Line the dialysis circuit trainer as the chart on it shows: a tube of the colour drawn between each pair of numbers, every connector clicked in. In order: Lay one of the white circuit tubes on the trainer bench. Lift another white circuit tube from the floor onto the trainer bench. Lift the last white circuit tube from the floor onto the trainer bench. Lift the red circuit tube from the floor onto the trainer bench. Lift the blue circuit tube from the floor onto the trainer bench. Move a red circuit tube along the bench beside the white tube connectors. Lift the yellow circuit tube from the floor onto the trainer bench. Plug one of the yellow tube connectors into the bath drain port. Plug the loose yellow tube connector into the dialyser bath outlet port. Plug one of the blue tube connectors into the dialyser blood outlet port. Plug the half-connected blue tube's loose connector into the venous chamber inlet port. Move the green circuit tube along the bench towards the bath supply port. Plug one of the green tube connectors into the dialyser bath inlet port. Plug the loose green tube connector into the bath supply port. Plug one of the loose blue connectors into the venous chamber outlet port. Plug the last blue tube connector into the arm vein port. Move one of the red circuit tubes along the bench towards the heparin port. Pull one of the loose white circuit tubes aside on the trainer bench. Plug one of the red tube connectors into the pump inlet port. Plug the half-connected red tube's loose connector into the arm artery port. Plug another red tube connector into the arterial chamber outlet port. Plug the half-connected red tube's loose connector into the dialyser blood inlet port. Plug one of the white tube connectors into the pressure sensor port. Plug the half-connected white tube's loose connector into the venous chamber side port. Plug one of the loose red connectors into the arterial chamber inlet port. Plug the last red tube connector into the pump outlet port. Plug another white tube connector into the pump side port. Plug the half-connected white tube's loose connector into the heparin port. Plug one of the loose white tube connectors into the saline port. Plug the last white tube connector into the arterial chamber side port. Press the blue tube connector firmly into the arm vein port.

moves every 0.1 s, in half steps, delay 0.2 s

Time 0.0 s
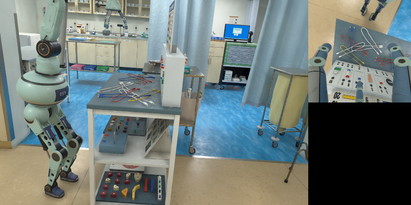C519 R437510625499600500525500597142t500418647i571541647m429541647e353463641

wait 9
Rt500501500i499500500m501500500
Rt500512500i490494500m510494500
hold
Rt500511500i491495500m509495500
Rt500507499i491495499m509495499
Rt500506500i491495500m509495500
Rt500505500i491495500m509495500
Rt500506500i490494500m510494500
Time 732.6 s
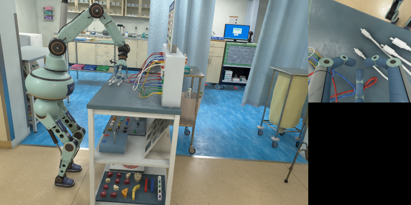C519 R442606685497582443503557582021t500482633i516510633m484509633e394487698

R501500496 B500502500
R500500493 B500504500
R500500493 B500505500
R500500490 B500506500
R499500484 B500508500
R500500483 B500509500
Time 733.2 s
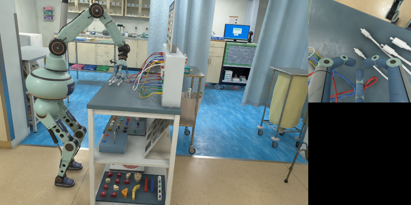C519 R442606685497582443503557582021t500482633i516510633m484509633e394487699

R501500481 B500510500
R501500478 B500511500
R500500476 B500512499
R499500474 B500513499
R500500473 B500514500
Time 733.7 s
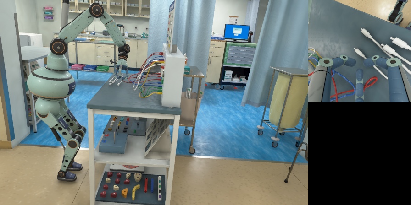C519 R442606685497582443503557582021t500482633i516510633m484509633e394486701

R501500471 B500515500
R501500471 B500515500
R499500470 B500515500
R499500467 B499516500
R500498468 B499517499
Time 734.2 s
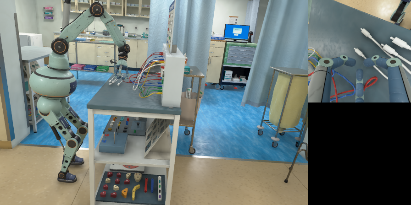C519 R442606685497582443503557582021t500482633i516510633m484509633e394485706

R500498468 B500517499
R500500468 B500517500
R502502467 B500517500
R499500467 B500517500
R499500470 B500516500
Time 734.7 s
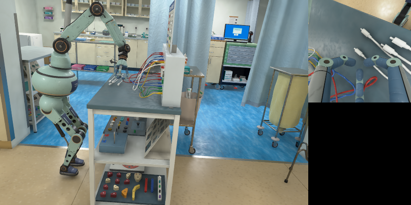C519 R442606685497582443503557582021t500482633i516510633m484509633e393484711

R500500468 B500516500
R500500468 B500515500
R499500470 B500515500
R500500473 B500514499
R500500476 B500514499
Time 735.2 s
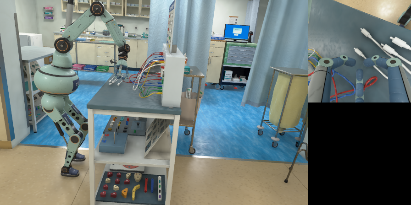C519 R442606686497582443503557582021t500482633i516510633m484509633e393484715

R499500477 B500512500
R501500478 B500511500
R501498478 B500510500
R500500483 B500509500
R499500487 B500508500
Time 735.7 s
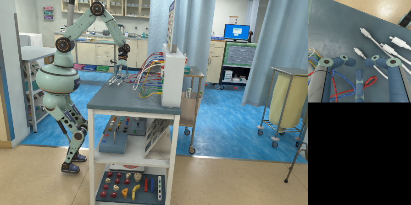C519 R442606686497582443503557582021t500482633i516510633m484509633e393483719

R499500487 B500506500
R501500488 B500505500
R500500493 B500504500
R501500496
hold
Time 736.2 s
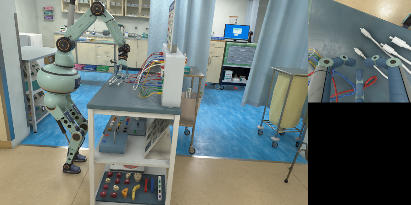C519 R442606686497582443503557582021t500482633i516510633m484509633e393483721

hold
R500486500
R500468503
R501450506
R503448510
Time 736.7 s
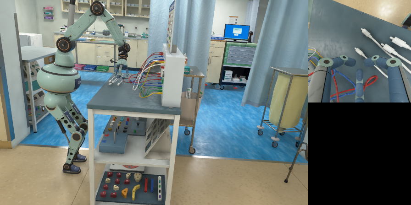C519 R442603686497582443503557582021t500482633i516510633m484509633e391482721

R505492503500498500500
R505542493
R503554490
R501536491
R499518494
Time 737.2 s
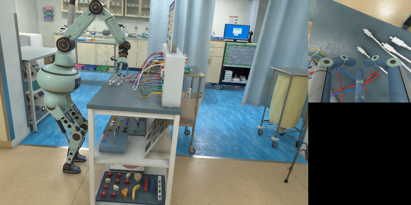C519 R443604686497582443502557582021t500482633i516510633m484509633e392482721

R498506499
hold
hold
R496502492
R493504485498502499500
R489512477
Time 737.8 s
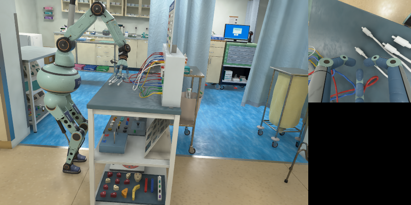C519 R443606685498582443502557582021t500482633i516510633m484509633e394484720

R487520474500502500500
R491526479500502500500
R494530488500502500500
R497528493500502500500
R500524497
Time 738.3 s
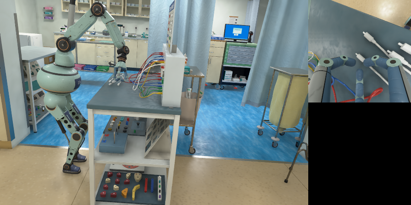C519 R440611680497582443504558582021t500482633i516510633m484509633e396486717

R500518500
R500512500
R500506500
Rm500501499
hold
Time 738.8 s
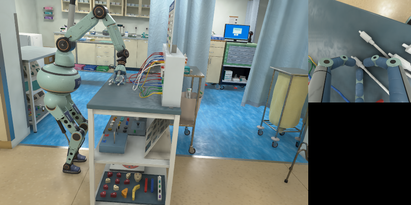C519 R440616679496582443505557582021t500482633i516508632m484508633e399489717

hold
R500504500t500505500i496499501m504499501
R500506500m504499501
R500506500t500505500
R500506500t500499500i495499500m505498500
R499508502i495498500m505498500
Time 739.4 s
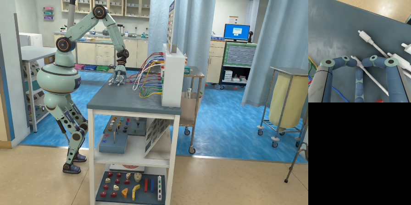C519 R440616679496582443505557582014t500485633i513506633m487507633e399489717

Ri495498500m505498500
Ri495499500m501501500
R498504499i499501500m502501500
R498498499t500505497i495499496m506498496
R501490498
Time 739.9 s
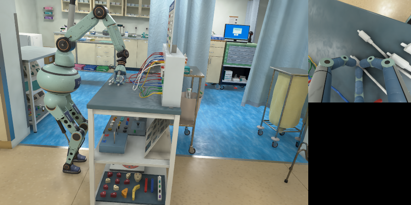C519 R440616680497582443505557582010t500483633i509504633m489504633e399489717

R502480501i494498496m507498496
R503470502t500503499i493498496m507498496
R507464505i492497495m508497495
R509462509t500503499m509497494
R510466510t500503499i491496494m510496494
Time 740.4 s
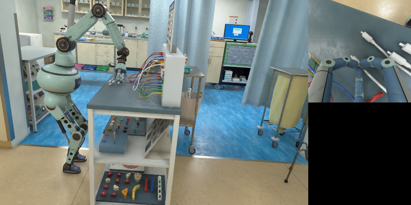C519 R440610680497582443505557582006t500488630i509504633m490504633e395485718

R510476507t500503499i490496493m511496493
R507488505t500504498i489495492m511495492
Rt500504498i488495491m512495491
Rt500504498i487495490m513494490
Rt500503499i486495490m514495490
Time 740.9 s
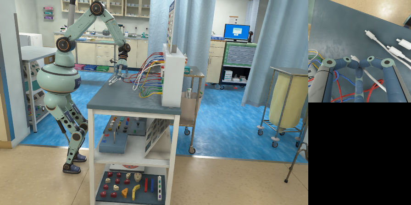C519 R442605682496582443505557582003t500491629i509502633m490502633e393483719

R500498500t500504499
R500486500i485495489m515495489
R499470502t500504498
R499450504499496502500t500504498
R499432509498492503500i484494489
R501414520494486505500
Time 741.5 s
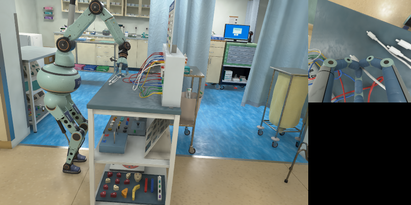C519 R442599682497582442504558582002t500492629i509502633m491502633e389480719

R500400532490480510500
R503400544488476514500
R508402555486472512500
R511412564485470514500t500505498i484494488m516494489
R515418572484466516500
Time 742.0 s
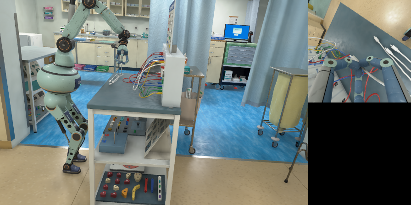C519 R443573692502576436483564575002t500492629i509502634m490502633e375470723

R519432577484466516500
R523440585484466516500
R531452591483464517500
R536466592483462517500t500506497i483494487m517494487
R543482592483462517500
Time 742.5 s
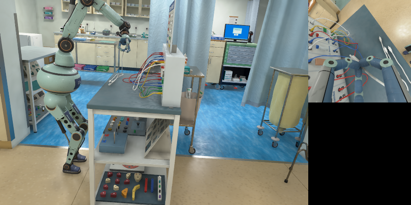C519 R449554713515567427452569554002t500492630i509502634m491502634e370468730

R547494590484462516500
R555510585484462516500
R558524581484462516500
R562540571484462516500
R568552560484462516500
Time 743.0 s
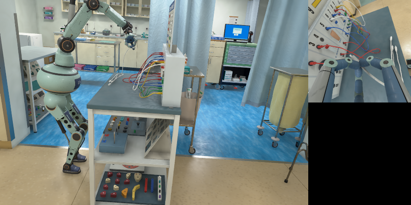C519 R461553735529560425429566525002t500492630i509502634m491502634e376473740

R568566546484462516500
R568576531485462514500
R568582514485464514500
R568586497486466512500
R567590481487466511500
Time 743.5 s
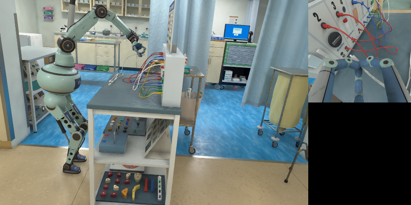C519 R481571749547554430417554486002t500492630i509502634m491502634e391489752

R565588468489470512500
R563576459490474510500
R561564455493478507500
R557544462497484505500
R554528469498490503500
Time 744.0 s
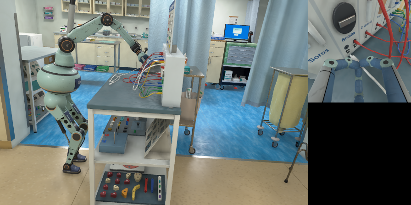C519 R499592742558552437419542460002t500492630i509502634m491502634e403503750

R541514480
R529506491
R515500496
hold
hold
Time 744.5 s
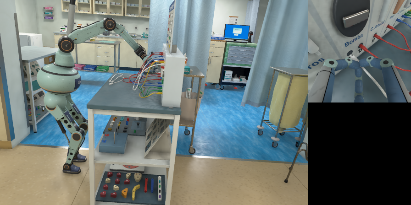C519 R509596737560552439420540456002t500492630i509502634m491502634e408510748

hold
hold
R500502500
R501506498
R503510495499502502500
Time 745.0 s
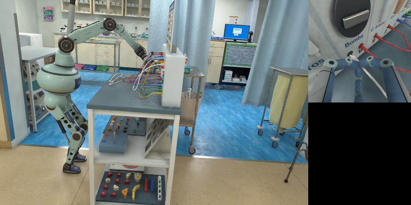C519 R509596737560552439420540456002t500492630i509502634m491502634e408509748

R506512495500504503500
R506512495500504503500
R505512496500504503500
R510510497500504503500
R512506496
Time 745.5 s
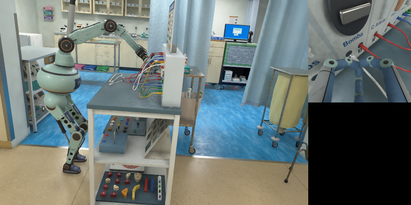C519 R510599736557554438418539458002t500492630i509502634m491502634e410513748

R513504499
R512502501
R508500499
R506498499500500500500
R506500499
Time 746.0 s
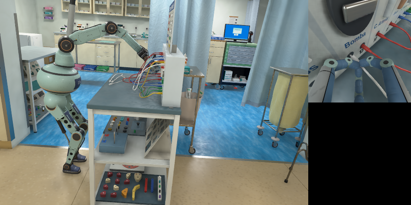C519 R513600736556554437417538459002t500493630i509502634m491503634e411516748

hold
hold
R507500497500494493500
R511502498499488487500
R514502498499488487500
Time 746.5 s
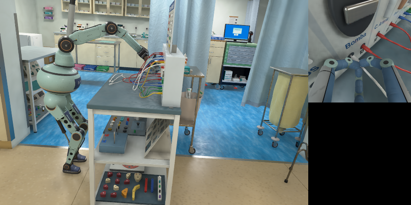C519 R513600736557553438418539458001t500493630i509503635m491503634e411516748

R518500498500490490500m517492487
R518500498500492493500
R518500498499494494500
hold
hold
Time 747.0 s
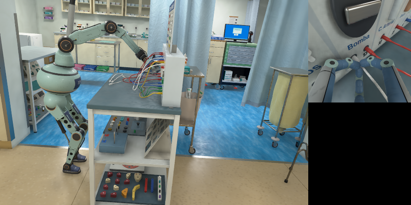C519 R515600736566548442425545451001t500494630i509504635m491504634e411515747

R508500499501500498500
R504500498
R500500497
R498500499
R498500499
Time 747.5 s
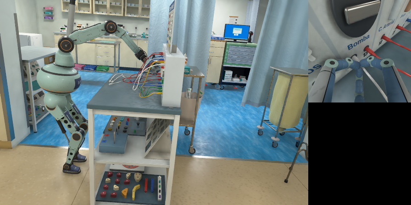C519 R515600736567548443426546451001t500493630i509503635m491503634e411514747

Ri482492486
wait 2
Rt500504497i485494488m515494488
Rt500498500i493499493m507499493
R501500498t500492502i503505497m497505497
Rt500489503i507507498m493507498
Ri508508499m493507499
Rt500493502m494505500
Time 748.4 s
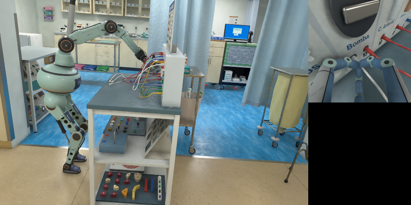C519 R515600735567547443426546451006t500489630i510504632m490504632e411514747

Rt500498500i503502500m498502500
R502500501
Rt500498501m500499501
Ri499499500
R499500502
R494498501
R490498503t500498501
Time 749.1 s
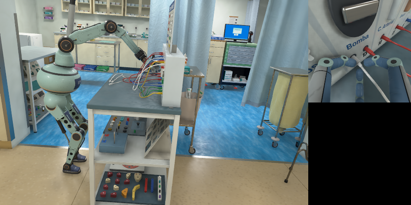C519 R514600735567547443426546451021t500482632i516509632m484509633e411514747

R488498504
R483494507t500501500
R477490511
R468482517
R457470523500502500500
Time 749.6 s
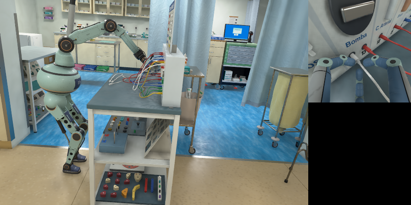C519 R511599737567547443426546451021t500481633i516509632m484509633e409510747

R438460522505512496500
R418446523509524491500
R407440517512534486500
R404444508516542484500
R409450494517546483500
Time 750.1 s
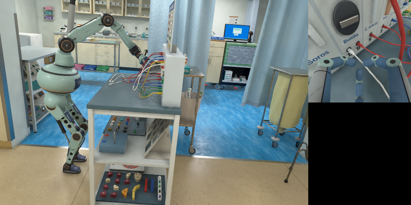C519 R494588742563547438424552462021t500482633i516509632m484509633e399497751

R412456482517550483500
R415464471517552483500
R421472463517550483500
R425478454520552482500
R431486446520552482500
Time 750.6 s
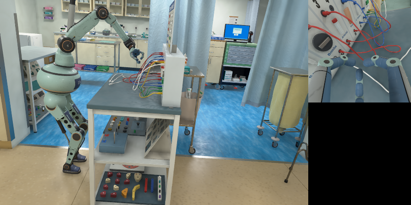C519 R470577738541549423427568504021t500482633i516509632m484509633e389486749

R435494439518552481500
R441502434518552481500
R447508430518550481500
R450514425518550481500
R452524422520552482500
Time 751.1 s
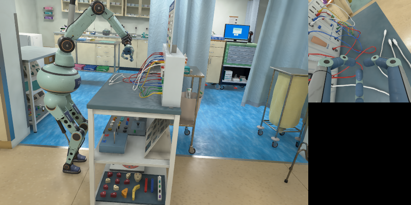C519 R453574723517557420449574542021t500482633i516509632m484509633e385480742

R458530421520550482500
R462538422518548481500
R464548420518548481500
R467558418517546483500
R474566425516540484500
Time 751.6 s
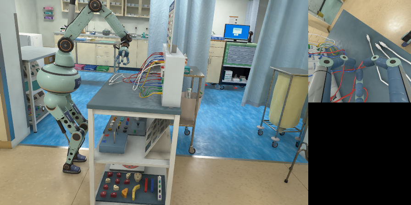C519 R440582703494570429488570570021t500482633i516509632m484509633e384477730

R477570435512534486500
R484566450510526490500
R490556466507518493500
R493544478
R495526489501502498500
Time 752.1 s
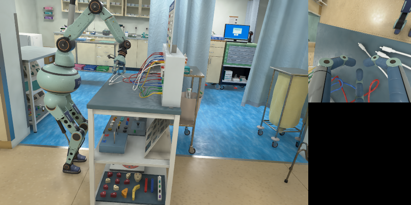C519 R432601684480581445526559577021t500482633i516509632m484509633e392482718

R498512496
hold
hold
hold
R495500494
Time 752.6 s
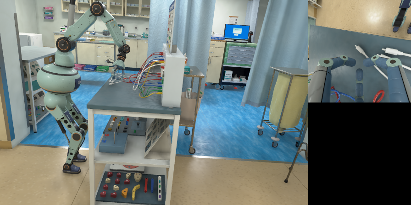C519 R432606682480582446528558577021t500482633i516509632m484509633e394484718

R486504488500502500500
R479510481500508500500
R476518478500510500500
R479524481500510500500
R486530488500508500500
R493530493500506500500
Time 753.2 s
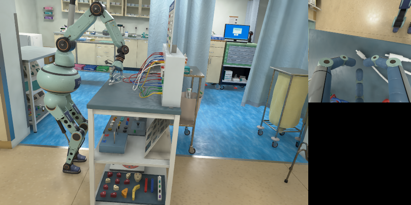C519 R427609677477582447532557575021t500482633i516509632m484509633e395485715

R497526498
R498518499
R500514500
hold
hold
